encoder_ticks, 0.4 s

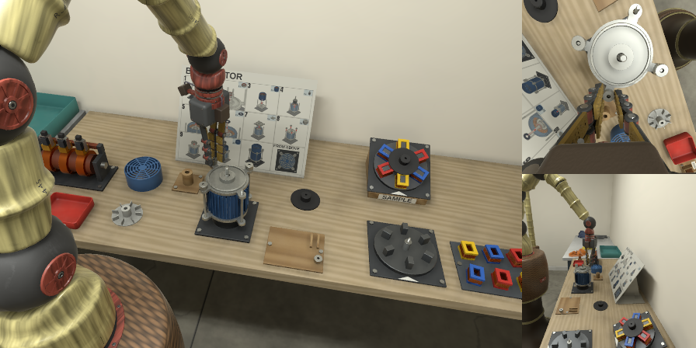R joints -10 9 34 96 0 40 103, 548 88 980, 0 0 -100, -100 6 0, 18. Torso joints 264. Base. Camera -72 -399 1614, 66 36 -66, 51 -86 4
1938,2153,2439,3142,2046,2501,3222,18,264,0,0,2048

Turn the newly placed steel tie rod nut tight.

1938,2154,2439,3140,2046,2503,3247,33,264,0,0,2048
